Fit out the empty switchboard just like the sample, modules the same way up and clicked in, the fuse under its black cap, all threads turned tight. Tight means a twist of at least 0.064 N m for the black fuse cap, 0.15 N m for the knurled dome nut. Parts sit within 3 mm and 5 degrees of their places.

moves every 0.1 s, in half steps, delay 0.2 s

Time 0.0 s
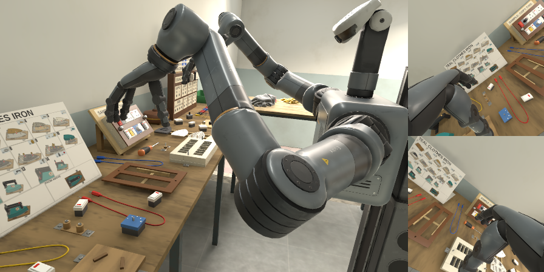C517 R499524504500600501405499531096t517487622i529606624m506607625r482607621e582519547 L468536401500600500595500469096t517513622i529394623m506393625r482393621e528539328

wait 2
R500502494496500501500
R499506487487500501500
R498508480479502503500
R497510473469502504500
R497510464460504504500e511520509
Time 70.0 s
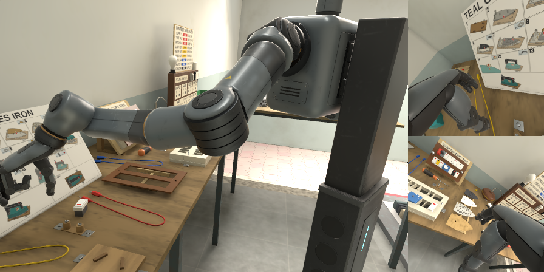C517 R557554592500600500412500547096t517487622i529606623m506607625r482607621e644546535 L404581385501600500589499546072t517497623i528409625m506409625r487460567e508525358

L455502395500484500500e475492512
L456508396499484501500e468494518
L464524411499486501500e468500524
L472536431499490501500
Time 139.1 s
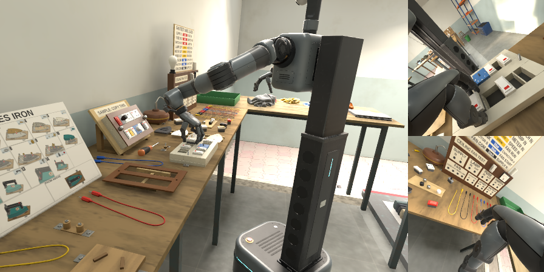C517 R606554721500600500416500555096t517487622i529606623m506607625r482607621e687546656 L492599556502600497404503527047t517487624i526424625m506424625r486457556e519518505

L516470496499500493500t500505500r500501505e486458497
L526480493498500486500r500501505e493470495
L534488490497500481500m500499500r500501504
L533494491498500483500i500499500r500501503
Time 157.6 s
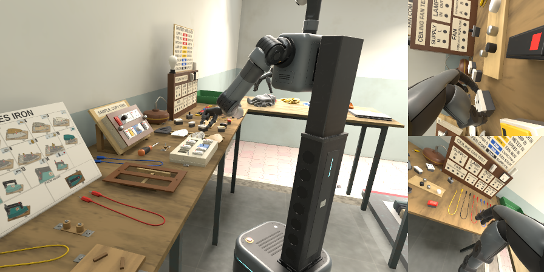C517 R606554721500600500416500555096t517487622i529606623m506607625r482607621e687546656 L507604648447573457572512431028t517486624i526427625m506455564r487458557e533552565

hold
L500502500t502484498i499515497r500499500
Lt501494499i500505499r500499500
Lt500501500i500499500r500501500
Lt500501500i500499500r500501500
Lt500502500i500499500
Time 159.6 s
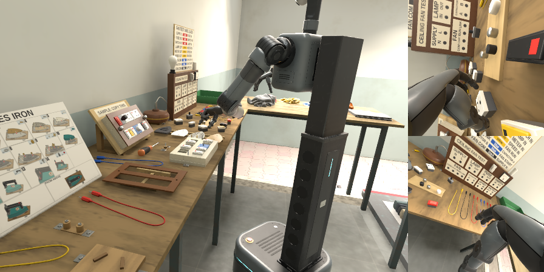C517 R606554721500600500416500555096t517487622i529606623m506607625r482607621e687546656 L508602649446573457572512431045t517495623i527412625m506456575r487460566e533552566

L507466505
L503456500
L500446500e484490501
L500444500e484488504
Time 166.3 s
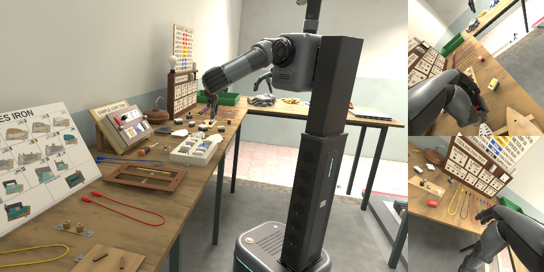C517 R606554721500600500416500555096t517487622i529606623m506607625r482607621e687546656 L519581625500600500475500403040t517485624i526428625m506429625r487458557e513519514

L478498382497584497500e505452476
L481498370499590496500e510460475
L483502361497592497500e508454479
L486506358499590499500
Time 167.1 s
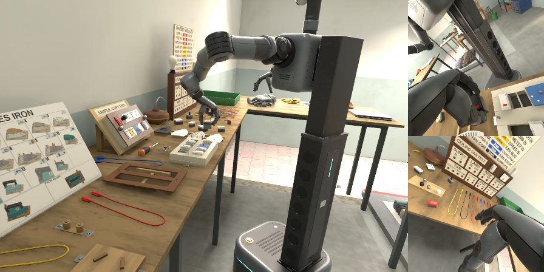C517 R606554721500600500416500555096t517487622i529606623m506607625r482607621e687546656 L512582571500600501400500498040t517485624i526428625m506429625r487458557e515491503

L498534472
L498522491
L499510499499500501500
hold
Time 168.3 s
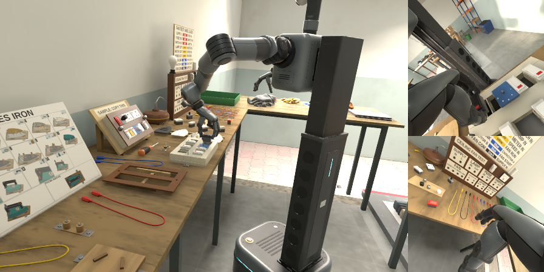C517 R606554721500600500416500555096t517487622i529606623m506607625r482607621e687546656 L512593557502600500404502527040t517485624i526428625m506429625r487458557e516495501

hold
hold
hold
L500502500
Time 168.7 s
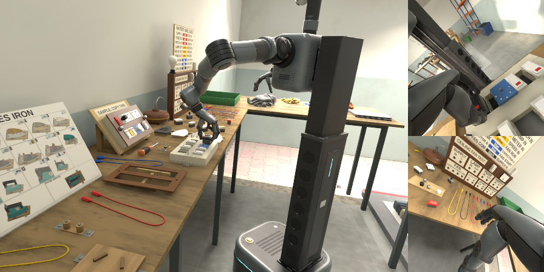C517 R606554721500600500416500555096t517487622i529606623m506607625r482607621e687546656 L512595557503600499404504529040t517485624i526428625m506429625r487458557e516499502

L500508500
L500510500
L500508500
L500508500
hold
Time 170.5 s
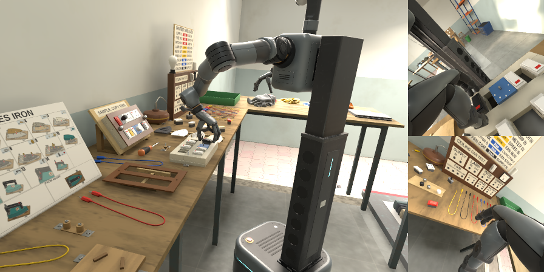C517 R606554721500600500416500555096t517487622i529606623m506607625r482607621e687546656 L511596557503600499404503529059t517493624i527418625m506417625r487459560e516500501

L537492487497500494500t500499500m500499500
L534498490497500494500
L526502493r500500501
L513510496
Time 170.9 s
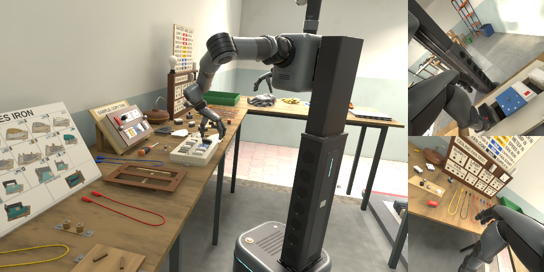C517 R606554721500600500416500555096t517487622i529606623m506607625r482607621e687546656 L517592555506600498404506529073t517498624i528409625m506409625r487460566e516494501

L504520499
L500526500
L501530499
L501532499
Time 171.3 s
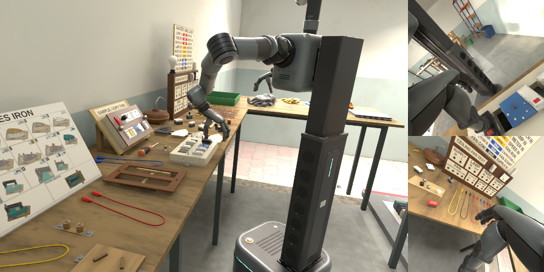C517 R607554721500600500416500555096t517487622i529606623m506607625r482607621e687546656 L521594554507600497404507528074t517499624i528409625m506409625r487460567e517495500

L499528499t499497500
hold
Lt498497500
Lt497496501
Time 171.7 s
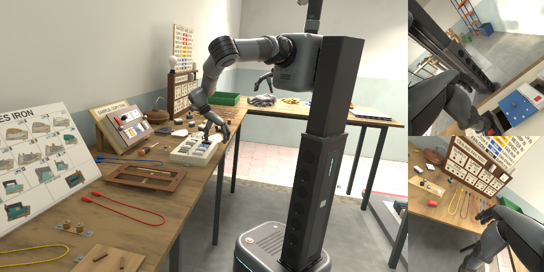C517 R607554721500600500416499555096t517487622i529606623m506607625r482607621e687546656 L521596555503600498404504528074t518499623i528409625m506409625r487460567e517497500

hold
hold
L494512497
L494498497t496495500
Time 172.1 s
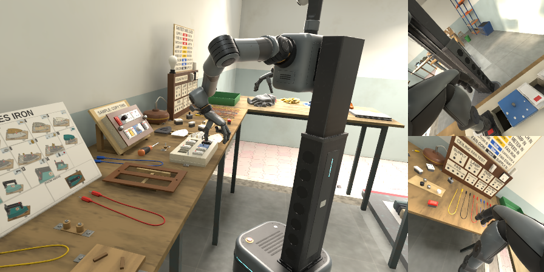C517 R607554721500600500416500555096t517487622i529606623m506607625r482607621e687546656 L521596555502600498404502529074t518499623i528409625m506409625r487460567e517497500

L496468498e491470508
L498438504e489434515
L496430522499494496500t501501500e491442517
L491442546500486497500t502503500e492484512
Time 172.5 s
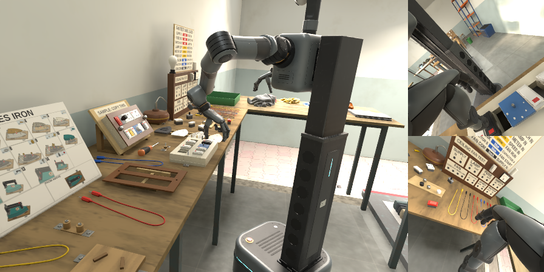C517 R606554721500600500416500555096t517487622i529606623m506607625r482607621e687546656 L520592554506600498404506528069t515495624i528409625m506409625r487460567e517493500

L475462580500478500500e494560500
L466484608500470500500e488610514
L466498623500466500500
L469500629500464503500
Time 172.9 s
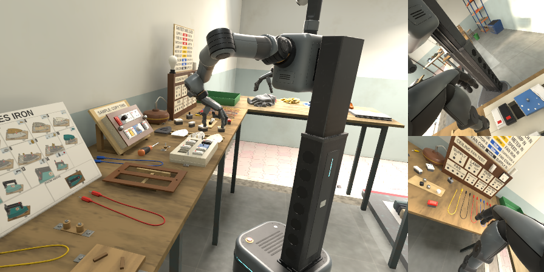C517 R607554721500600500416500555096t517487622i529606623m506607625r482607621e687546656 L517581568506600498401506516071t516497624i528409625m506409625r487460567e515490503

L475500629501462504500
L478500624501462504500
L481500618501462504500
L482500617501462504500
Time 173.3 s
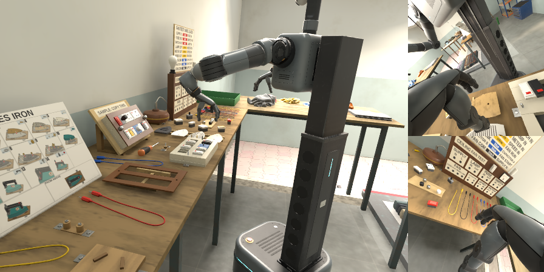C517 R606554721500600500416500555096t517487622i529606623m506607625r482607621e687546656 L510580596505600499401505488072t516497624i528409625m506409625r487460567e510512514

L485502614501462504500
L490502610501462504500
L494504606501462504500
L497510600501464504500
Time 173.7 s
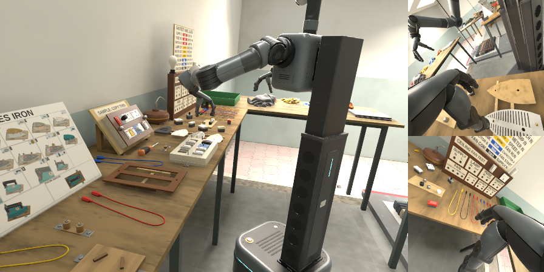C517 R606554721500600500416500555096t517487622i529606623m506607625r482607621e687546656 L507581622503600499408503461072t516497624i528409625m506409625r487460567e507523530

L501526584501468504500
L500540562503474503500
L498550537501484501500
L499550517501492501500
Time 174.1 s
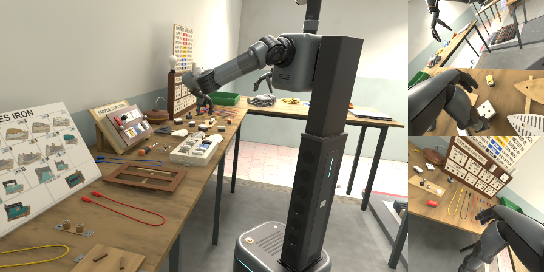C517 R607554721500600500416500555096t517487622i529606623m506607625r482607621e687546656 L507584642501600499420500440072t516497624i528409625m506409625r487460567e508528545

L500540503
L500526497
hold
L499504499
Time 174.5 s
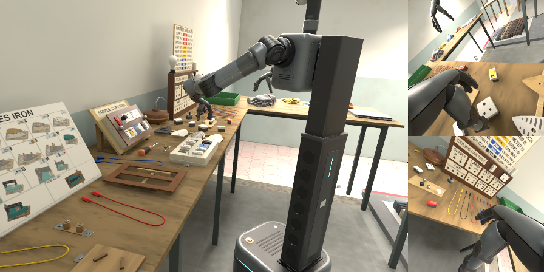C517 R606554721500600500416500555096t517487622i529606623m506607625r482607621e687546656 L507593646501600499424500435072t516497624i528409625m506409625r487460567e510532549

hold
hold
L500504500t500497500i500502500m500502500
L500512500t500495500i500504500m500505500
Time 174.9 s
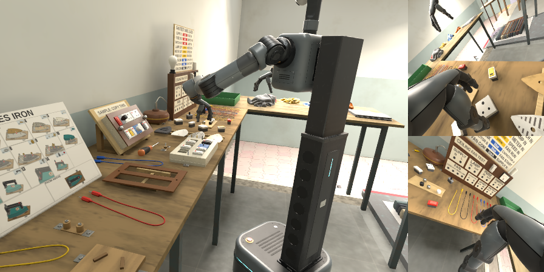C517 R606554721500600500416500555096t517487622i529606623m506607625r482607621e687546656 L506594646501600500424501435072t517497624i528409625m506409625r487460567e510533549

L500526500
L500536500t500496500i500504500m500505500
L497538500t500496500i500504500m500505500
L497534500501500501500t500496500i500504500m500505500
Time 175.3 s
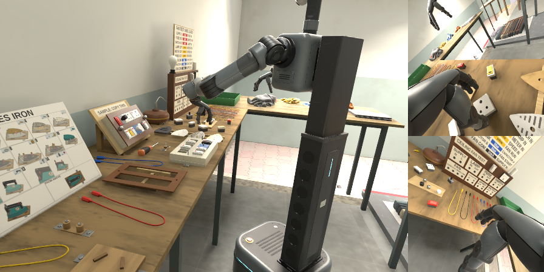C517 R606554721500600500416500555096t517487622i529606623m506607625r482607621e687546656 L506598646501600500424501435063t517493624i527413625m506413625r487460567e511534550

L499524499t500496500i500505500m500505500
L501514499t500496500i500505500m500506500
Lt500496500i500505500m500506500
Lt500496500i500505500m500506500
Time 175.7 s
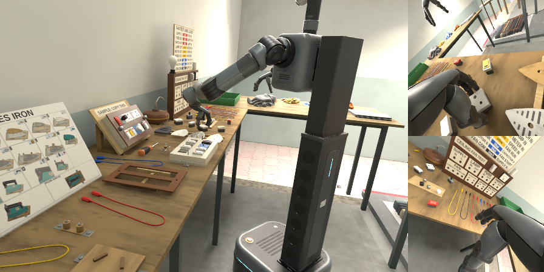C517 R606554721500600500416500555096t517487622i529606623m506607625r482607621e687546656 L506605646500600500424500435054t517489624i527418625m506419625r487460567e513536551

Lt500496500i500505500m500506500
Lt500496500i500505500m500506500
Lt500501500i499505500m500501500
Li499506500m500500499
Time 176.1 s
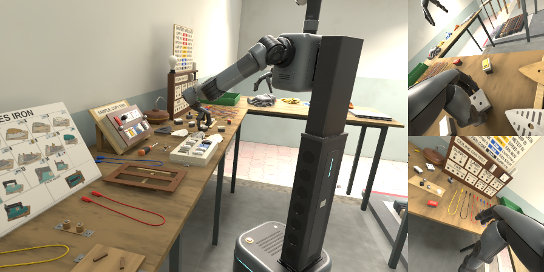C517 R606554721500600500416500555096t517487622i529606623m506607625r482607621e687546656 L506605646500600500424500435044t517485624i526424625m506425625r487460567e513537551

Lt500496500i500502500m500503499
L500498500t501487498i500503499m500507498r500500498
L500488500t502479496i500506498m500510497r500500497e492490497
L500472500t502479496i499508498
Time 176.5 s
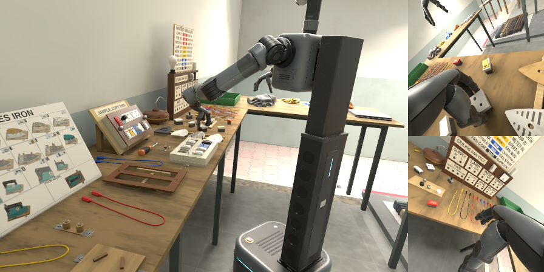C517 R606554721500600500416500555096t517487622i529606623m506607625r482607621e687546656 L506605646500600500424500435042t516486624i526427625m506427625r487460567e513537551

L499446499500498500500i499510498m500511497r500500497
L496426496500496500500t501481497r500500497
L487418482500486500500
L476422465500472500500r500500497
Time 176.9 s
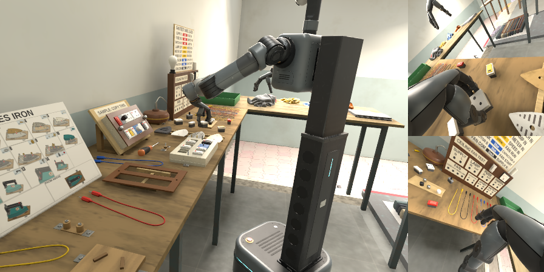C517 R606554721500600500416500555096t517487622i529606623m506607625r482607621e687546656 L506596646500600500424500435040t517483623i526427625m506427625r487460563e511534549

L463442442499454499500
L451464420499438499500
L450482404500428500500i499508498r500499497
L455494398500426500500
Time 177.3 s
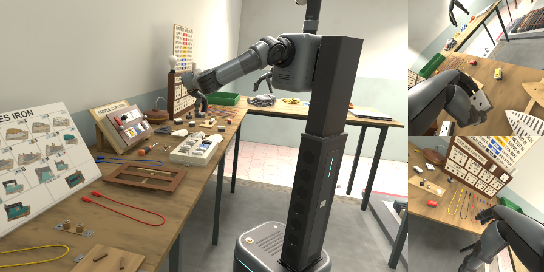C517 R607554721500600500416500555096t517487622i529606623m506607625r482607621e687546656 L499582636500600500445500417040t517484624i526427624m506428625r487460560e508527536

L461502395500426500500
L466502392500426500500
L475502387500426500500r500499499e571474402
L481502385500426500500e593508409
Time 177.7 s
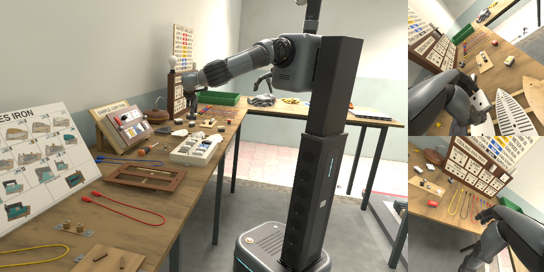C517 R606554721500600500416500555096t517487622i529606623m506607625r482607621e687546656 L490580613500600500499500400040t517484624i526427624m506428625r487459557e515516509

L485502378500424500500
L490502371499424501500
L496504365497424500500
L501506366497424500500
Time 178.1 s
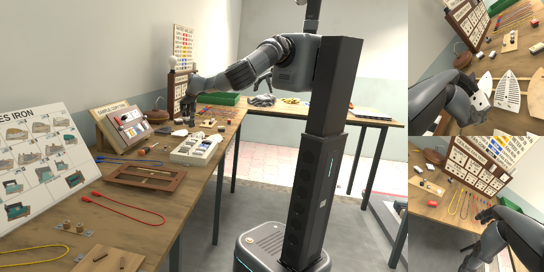C517 R606554721500600500416500555096t517487622i529606623m506607625r482607621e687546656 L486580588501600501553501415040t517484624i526427624m506428625r486458556e534515489

L507516369497428500500
L512528377497436500500
L511540406497452500500
L508548438497468500500
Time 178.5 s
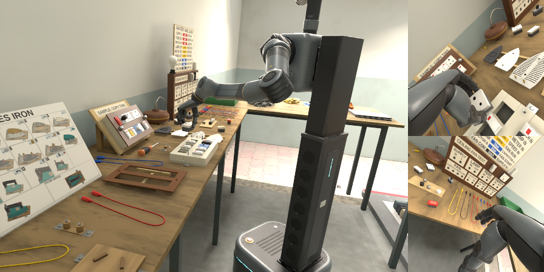C517 R607554721500600500416500555096t517487622i529606623m506607625r482607621e687546656 L487582559501600502590500455040t517484624i526427624m506428625r486458556e564522480

L505542471497484500500
L502528490
L501514499
hold
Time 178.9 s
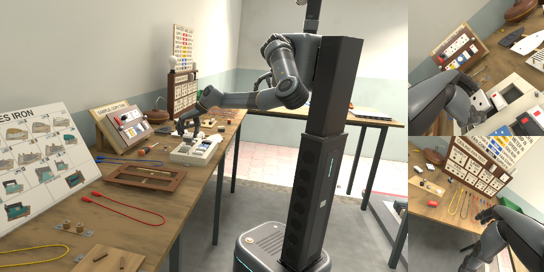C517 R606554721500600500416500555096t517487622i529606623m506607625r482607621e687546656 L488590548500600501597500474040t517484624i526427624m506428625r486458556e578527482

hold
hold
L500502500
L500506500497502500500
L501512501496504501500
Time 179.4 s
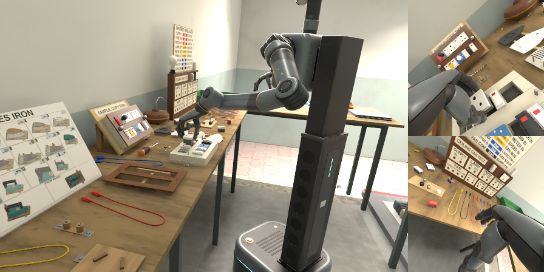C517 R607554721500600500416500555096t517487622i529606623m506607625r482607621e687546656 L489591548500600501597500474040t517484624i526427624m506428625r486458556e579528482

L501516501496504501500
L501512501496502501500
L500508500
L500504500
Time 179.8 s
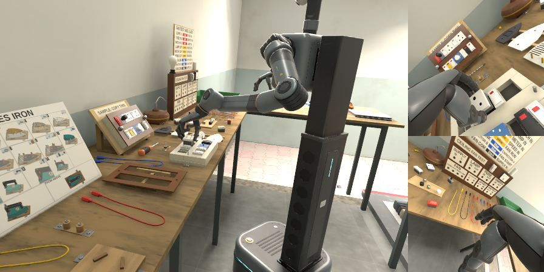C517 R606554721500600500416500555096t517487622i529606623m506607625r482607621e687546656 L489594548500600498596500472040t517484624i526427624m506428625r486458556e578529483

L500500500500502500500
L500500500
L500502500
L500508500
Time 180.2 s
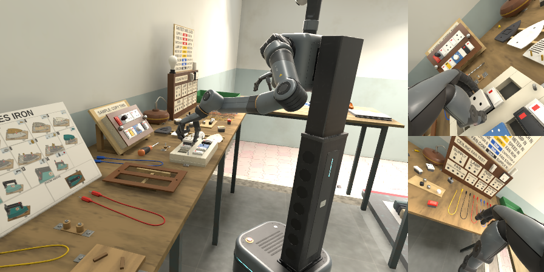C517 R606554721500600500416500555096t517487622i529606623m506607625r482607621e687546656 L489595548499600497596500471040t517484624i526427624m506428625r486458556e578529483

L500510500
L500508500
L500506500
L500504500
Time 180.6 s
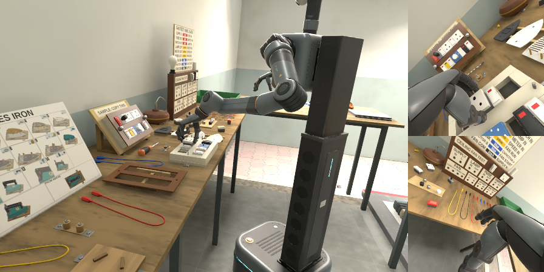C517 R606554721500600500416500555096t517487622i529606623m506607625r482607621e687546656 L489596548499600497596500471040t517484624i526427624m506428625r486458556e578530483

hold
hold
L500502500t501485498i500506500m500508498e496498498
L500506500t500495500i500502500m500503500e497500500
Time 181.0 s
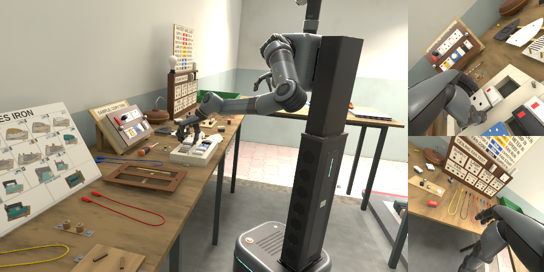C517 R606554721500600500416500555096t517487622i529606623m506607625r482607621e687546656 L489597548499600497596500471040t517484624i526427624m506428625r486458556e578530484

L500510500t500501500i500499500m500499500e499502501
L500510500t500501500m500499500
Lt500502500i500498500m500498500
L500498500t500502500i500498500m500498500
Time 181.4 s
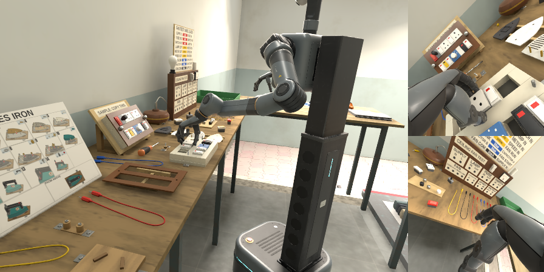C517 R606554721500600500416500555096t517487622i529606623m506607625r482607621e687546656 L489599548499600497596500471043t516485624i526426625m506427625r486458556e578530484

L500484500t500505500i501494500m500493500r500501502
L500474500t500509500i501489500m500488500r500501505
L493474501501500501500t500511499i501486500m500485499r500502507
L481478503503500503500t500508500r500502506
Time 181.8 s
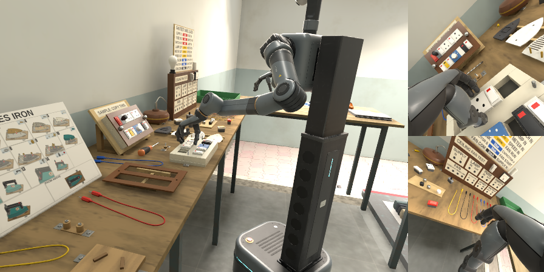C517 R606554721500600500416500555096t517487622i529606623m506607625r482607621e687546656 L488597548499600497596500471050t516489624i526422625m506422625r487458557e578530483

L470484509504500504500r500501505
L461492511508500506500m500498500
L464498508508500506500t501500500i500499500r500499502
L476504506504500504500
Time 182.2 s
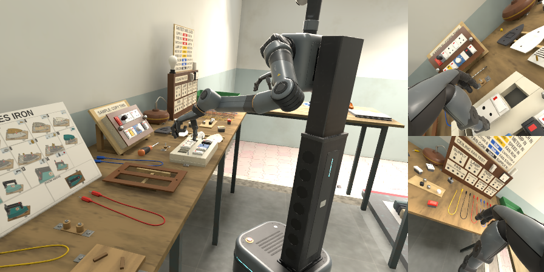C517 R607554721500600500416500555096t517487622i529606623m506607625r482607621e687546656 L483593550496600500596503471072t516498624i528410625m506409624r487460565e575530483

L487512504r500500501
L497520503
L500526500
L501526499
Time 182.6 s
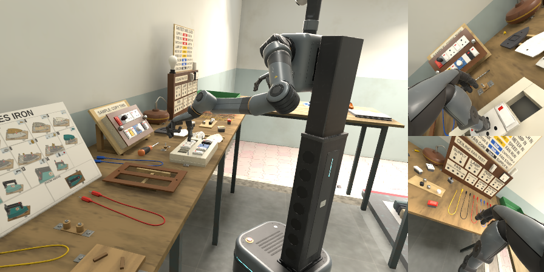C517 R606554721500600500416500555096t517487622i529606623m506607625r482607621e687546656 L479594551494600502596506471072t517498624i528409625m506409624r487460566e573532485

L503526497
L502528496t500498500
hold
Lt501498501
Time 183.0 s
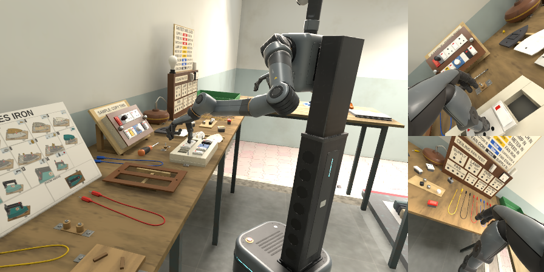C517 R607554721500600500416500555096t517487622i529606623m506607625r482607621e687546656 L479596552494600502596506471073t516499623i528409625m506409624r487460567e572534486

L500526494
Lt502498501
L502524493t502497501
L500514494t503497501
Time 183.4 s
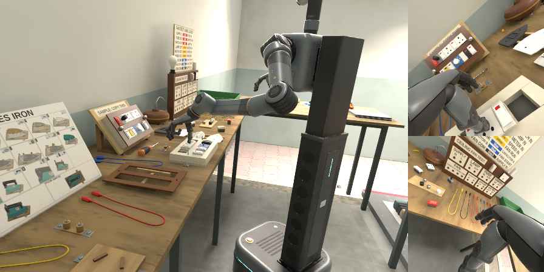C517 R607554721500600500416500555096t517487622i529606623m506607625r482607621e687546656 L479597552496600502596504471073t515498623i528409625m506409624r487460567e571533486

L500498494
L499466496e512486489
L498432504503502506500e499470482
L503426527500512503500t499501499e480466481
L505440553500524500500t499502499e458470487
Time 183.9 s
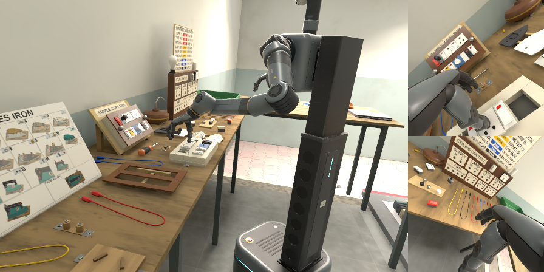C517 R606554721500600500416500555096t517487622i529606623m506607625r482607621e687546656 L479594551495600502596505471070t518496624i528409625m506409624r487460567e572532484

L502464585500538500500e431474496
L501486610499550499500e405478509
L503496622499556499500
L506498628500560497500
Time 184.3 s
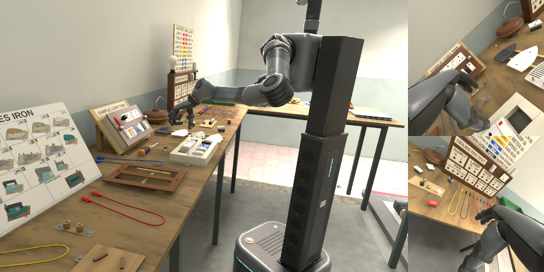C517 R607554721500600500416500555096t517487622i529606623m506607625r482607621e687546656 L480581562495600503589506455072t517497623i528409625m506409624r487460567e562525482

L509500631500560497500
L510500629499560499500
L510500626499560499500
L509498625499560499500e404484591
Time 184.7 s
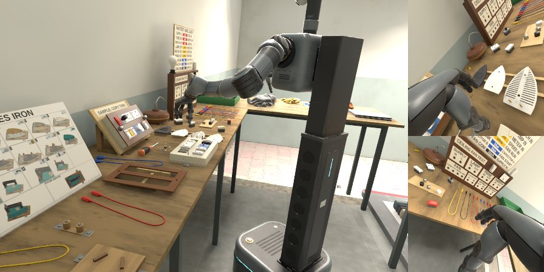C517 R606554721500600500416500555096t517487622i529606623m506607625r482607621e687546656 L481581590498600504561504421072t517498623i528409625m506409624r487460567e537521490

L509498625499560499500e421506603
L512498625499560499500
L513498627501560499500
L514498628501560499500
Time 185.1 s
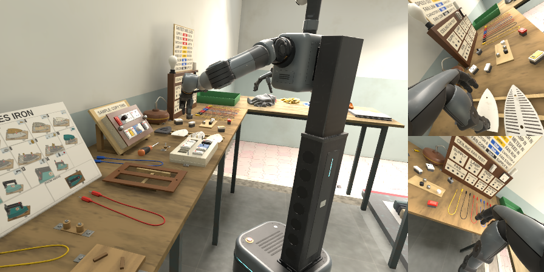C517 R606554721500600500416500555096t517487622i529606623m506607625r482607621e687546656 L483581617500600501519501402072t517498623i528409625m506409624r487460567e515518509

L517502625500560500500
L517506622499558501500
L517520607499552501500
L516534586500542500500
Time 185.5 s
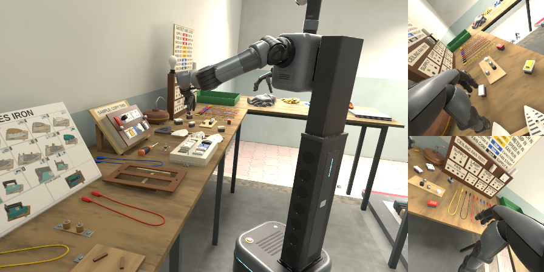C517 R606554721500600500416500555096t517487622i529606623m506607625r482607621e687546656 L486581645501600501473501404072t517498623i528409625m506409624r487460567e506524539

L511546553501526501500
L505548526500512503500
L501540507500504503500
L499524501
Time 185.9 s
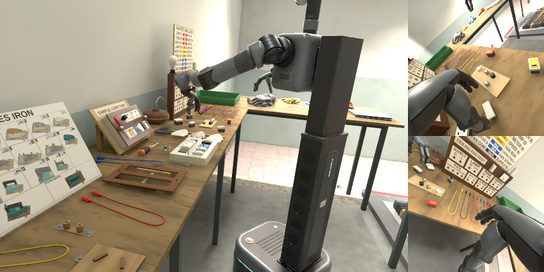C517 R607554722500600500416500555096t517487622i529606623m506607625r482607621e687546656 L489588664501600499444500417072t517498623i528409625m506409624r487460567e509527566

L499512499
hold
hold
hold
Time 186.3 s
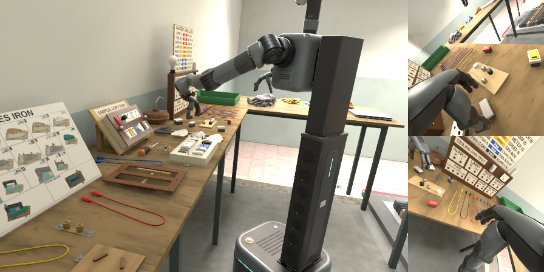C517 R606554721500600500416500555096t517487622i529606623m506607625r482607621e687546656 L489594665500600499443499418072t517498623i528409625m506409624r487460567e511528570

L499506499t500496500i500503500m500503500
L499514499t500494500i500505500m500505500
L499524499501500499500t500494500i500505500m500505500
L499534499t499494500i500505500m500505500
L497538497t499495500i500505500m500505500
